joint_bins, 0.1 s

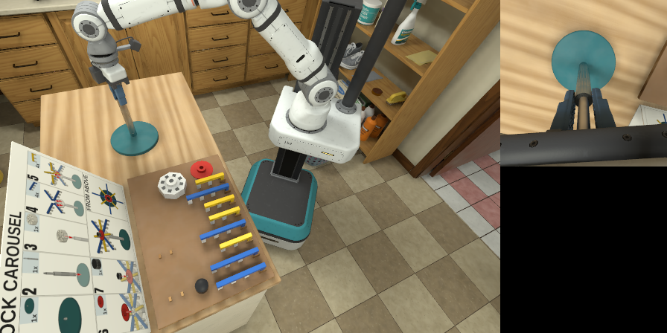R joints 61 39 67 0 73 -32, 372 -568 1061, 0 0 -100, 48 88 0, 21. Torso joints 494. Base. Camera 892 -51 1605, -60 -10 -80, -28 96 9

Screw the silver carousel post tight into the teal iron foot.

128 128 128 128 128 170 0 128 128 128 128
